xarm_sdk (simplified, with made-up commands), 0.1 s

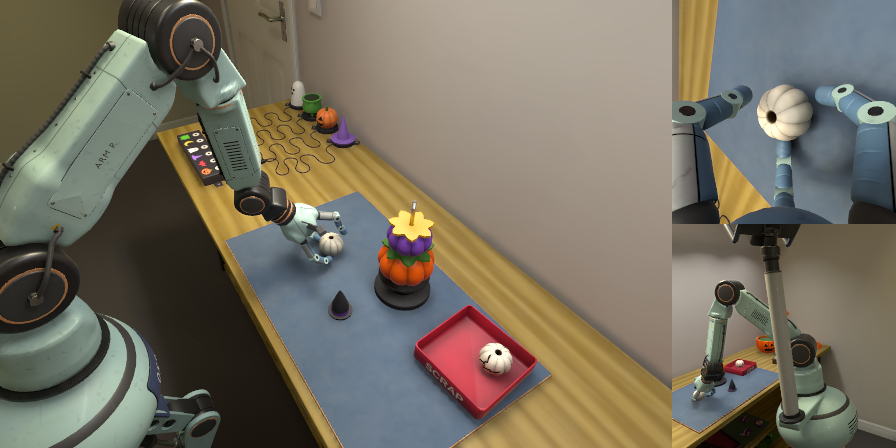R 503 109 43, 63 -13 -77, -75 17 -64, 70, tips 0 -43 147, 37 21 147, -37 21 147. Base. Camera 147 -530 746, 38 65 -66, 86 -51 -1
arm.set_servo_cartesian([503.0, 109.0, 43.3, -140.2, 0.2, -102.4])
arm.set_gripper_position(418)
arm.move_thumb(0.0, -43.1, 146.8)
arm.move_index(37.2, 21.5, 147.1)
arm.move_middle(-37.1, 21.4, 146.7)
base.move(0.0, 0.0, 0.0)

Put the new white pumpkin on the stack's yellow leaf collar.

arm.set_servo_cartesian([505.6, 107.8, 40.0, -140.2, 0.2, -102.5])
arm.set_gripper_position(421)
arm.move_thumb(0.0, -43.6, 146.8)
arm.move_index(37.6, 21.6, 147.1)
arm.move_middle(-37.0, 22.0, 146.8)
